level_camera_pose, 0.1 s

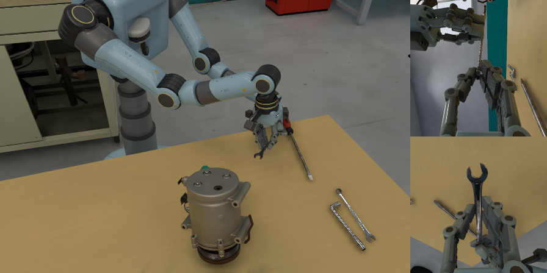R 202 711 783, 13 99 -7, -80 15 58, 11. L 257 715 857, -3 -16 -99, 13 98 -16, 5. Camera 824, 1 65 76, 100 -1 0
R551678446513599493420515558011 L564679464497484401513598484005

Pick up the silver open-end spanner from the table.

R551678446514599493420515558029 L564679464497484401513598484000
